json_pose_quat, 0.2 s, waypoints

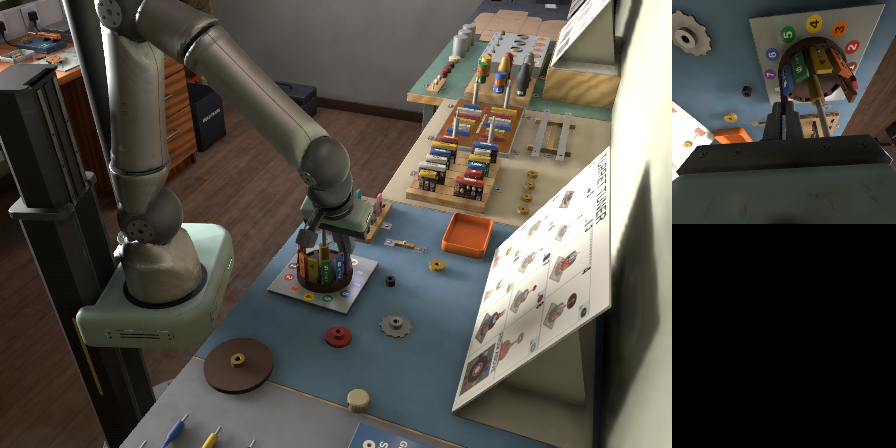R 406 -47 96, 14 35 -93, -93 37 0, 5. Base. Camera 433 -862 703, -5 82 -57, 100 5 -1
{"arm": {"position": [0.406, -0.047, 0.096], "rotation": [0.159, -0.552, 0.812, 0.106], "gripper": 0.005}, "base": [0.000, 0.000, 0.000]}

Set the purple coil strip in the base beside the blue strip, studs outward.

{"arm": {"position": [0.406, -0.048, 0.086], "gripper": 0.000}}
